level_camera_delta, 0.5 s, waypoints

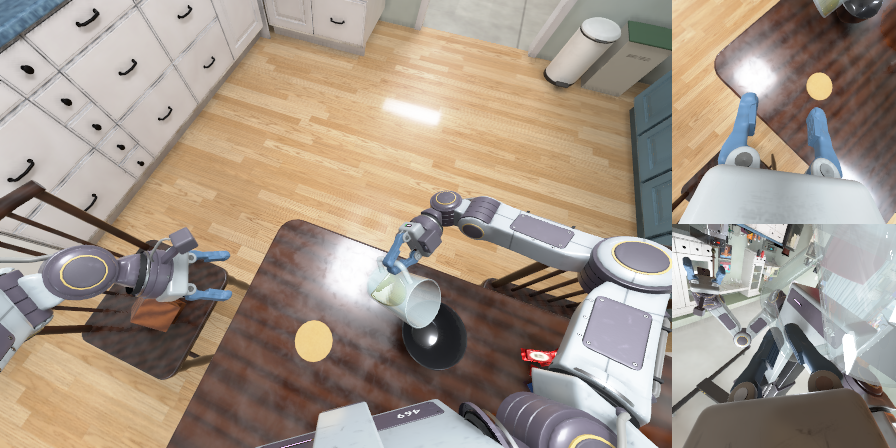R 111 485 110, -72 -1 -70, 56 59 -58, 2. L -202 440 81, 60 79 12, 21 0 -98, 55. Base. Head -12 68. Camera 1448, 0 93 38, 100 0 0

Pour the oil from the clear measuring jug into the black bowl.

R506499496507500508499 L500500500 B500500500 E501500
